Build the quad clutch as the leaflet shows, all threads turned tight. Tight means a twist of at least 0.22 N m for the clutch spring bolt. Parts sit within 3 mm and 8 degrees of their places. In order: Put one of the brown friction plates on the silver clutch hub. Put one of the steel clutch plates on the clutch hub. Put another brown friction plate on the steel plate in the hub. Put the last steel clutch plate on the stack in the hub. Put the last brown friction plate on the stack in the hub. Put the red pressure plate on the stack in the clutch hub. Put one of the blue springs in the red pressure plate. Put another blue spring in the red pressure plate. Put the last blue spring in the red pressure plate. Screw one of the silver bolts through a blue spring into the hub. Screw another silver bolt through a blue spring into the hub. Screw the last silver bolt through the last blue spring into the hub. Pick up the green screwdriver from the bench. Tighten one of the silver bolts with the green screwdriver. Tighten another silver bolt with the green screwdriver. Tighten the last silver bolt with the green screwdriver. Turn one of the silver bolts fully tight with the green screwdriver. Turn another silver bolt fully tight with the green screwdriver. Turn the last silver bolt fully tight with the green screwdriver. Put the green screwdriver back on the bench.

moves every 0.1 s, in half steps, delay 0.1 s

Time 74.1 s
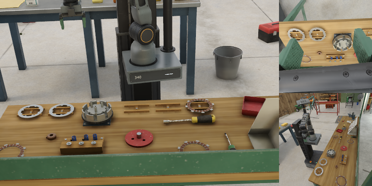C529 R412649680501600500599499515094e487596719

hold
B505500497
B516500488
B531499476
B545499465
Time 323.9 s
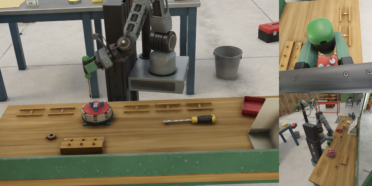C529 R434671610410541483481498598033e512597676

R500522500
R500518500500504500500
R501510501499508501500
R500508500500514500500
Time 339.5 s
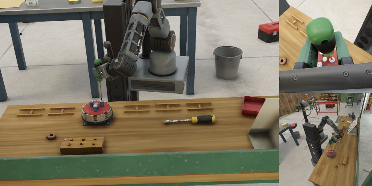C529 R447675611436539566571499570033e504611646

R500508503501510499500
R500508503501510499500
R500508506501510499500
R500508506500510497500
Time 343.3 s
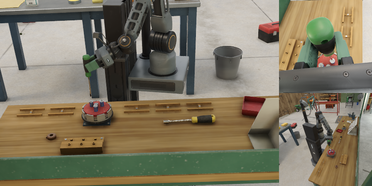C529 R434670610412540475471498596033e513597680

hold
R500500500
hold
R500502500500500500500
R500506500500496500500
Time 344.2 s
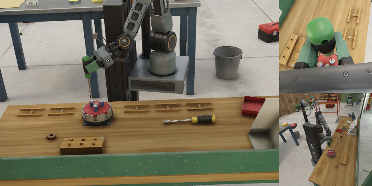C529 R434672611415541468464498593033e513597680

R500522500500502500500
R499512501500508500500
R500506500500516500500
R500506500501524499500
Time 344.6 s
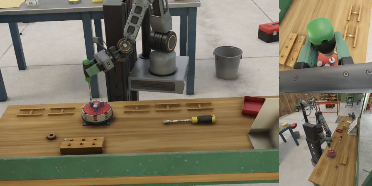C529 R434676611413541471467499595033e511597676

R499506501500532500500
R500506503500536500500
R500506503500538500500
R500506503500540497500
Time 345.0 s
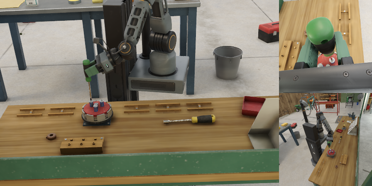C529 R434676611409540492490498599033e509599670

R500506503500540497500
R500506503500540500500
R501506504500540500500
R500508503500540500500
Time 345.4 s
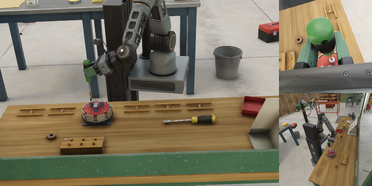C529 R434676611410540517518498598033e507603661

R500508503500540500500
R500508503500540500500
R500508506500540500500
R500508506500542500500
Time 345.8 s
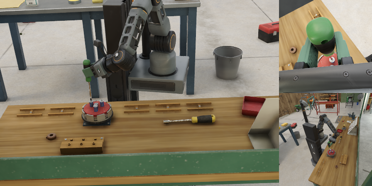C529 R434675611418540541545499590033e503607653

R501508504501540499500
R501508504501534499500
R501508504501528499500
R500508506500524497500
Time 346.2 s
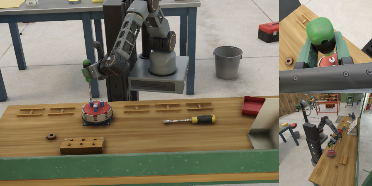C529 R435675611431540560565499576033e500612647

R500508506500522497500
R501508504501520499500
R501508504501520499500
R501508504501520499500
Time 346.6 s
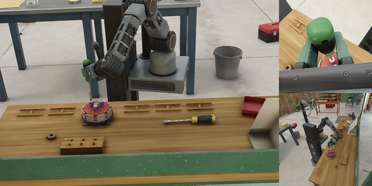C529 R435675612439540568574499567033e497615644

R501508504501520499500
R501508504501520499500
R501508504501520499500
R501508504501520499500
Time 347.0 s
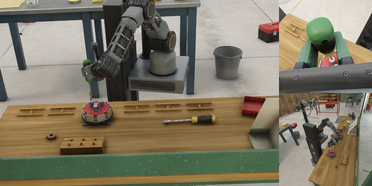C529 R435675612447540575582499558033e495618642

R501508504501522499500
R500508503500520497500
R500508503500516497500
R501508504
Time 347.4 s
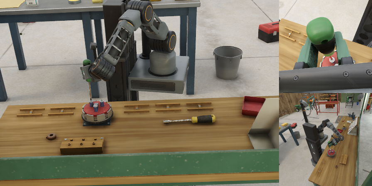C529 R435675612456540580588499548033e493621640

R501508504501508499500
hold
hold
R500502503500498497500
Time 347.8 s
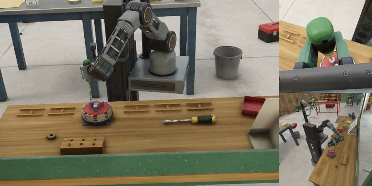C529 R435675612458540581589499546033e493621640

R500494503500494497500
R504480502
R510466499500502497500
R525470488493496495500
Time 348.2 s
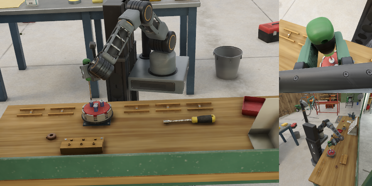C529 R435673612456541580587498549033e494619641

R543482479488484492500
R566494469482472489500
R581502461478462485500
R591506457477456481500
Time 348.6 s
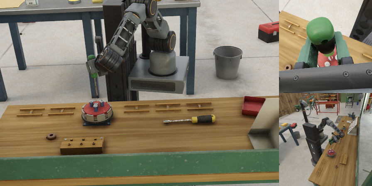C529 R444670608450549572582498558033e500614645

R595506456478456476500
R600508454478454474500
R600510454480454472500
R600510454483452470500
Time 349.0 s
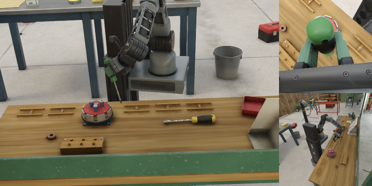C529 R467671597441570540554498584033e514604656

R600514454486452470500
R601520453489452467500
R602524455491454467500
R600526454494454467500
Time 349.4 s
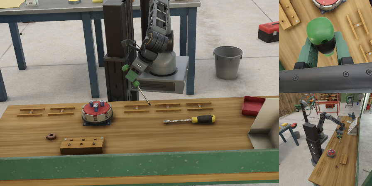C529 R488675588450585513521498598033e519601661

R601530456497452467500
R599536457499452466500
R597540457501454466500
R595544459506456468500
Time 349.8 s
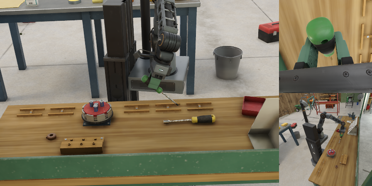C529 R510682579470595497487499599033e522603658

R595548459508456468500
R591550460510456469500
R589552461512456472500
R588556463514458474500
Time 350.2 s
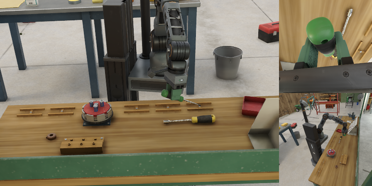C529 R530692571493600498456499590033e525609648

R588558463515458475500
R584558464517458477500
R584558464519460477500
R584556464521460478500
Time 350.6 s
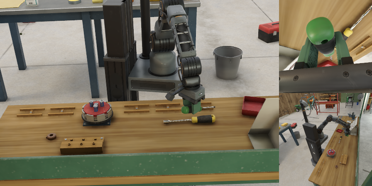C529 R548704563509599510430499572033e531622633

R579556465521462481500
R566556472519466485500
R552560477516474488500
R533566486510484493500
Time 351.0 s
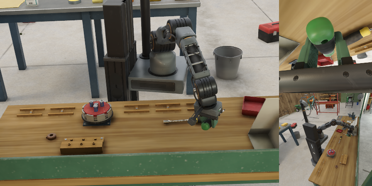C529 R564715557516595528414500551033e538645620

R513568493
R501554499501498499500
R500540500
R500528500
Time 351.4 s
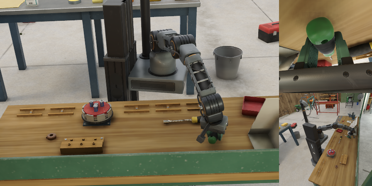C529 R567728555517593532411500546033e539655617

R500522500500500500513
R499512501
hold
hold
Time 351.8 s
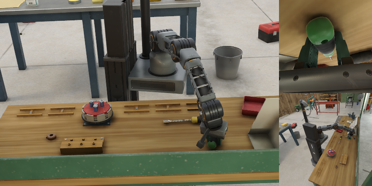C529 R567732555517593532411500546040e539656617

hold
hold
R500500500497500500500
R500500497490500504500
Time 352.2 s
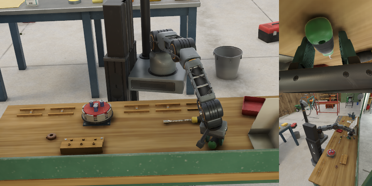C529 R567732555517593532411500546046e539656617

R499500496480502511500
R497500494468502519500
R496498493457502524500
R493498490448502529500
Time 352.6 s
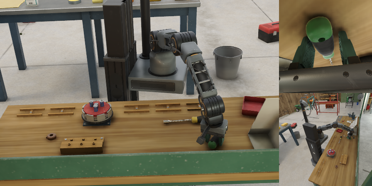C529 R567732555510598519412500547046e540648619

R493498490446502530500
R496498490448500529500
R498498491454500526500
R499498493465500518500
